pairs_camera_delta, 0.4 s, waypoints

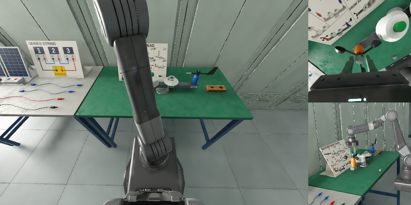R -170 -233 709, 0 64 77, 84 41 -35, 37. Base. Head 0 50. Camera 588, 0 -64 -77

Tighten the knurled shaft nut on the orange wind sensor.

position x=-1 y=-1 z=+0 rotation rx=+0.0 ry=-35.6 rz=-42.4 grip=+1 | base forward=+0 left=+0 turn_left=+0.0
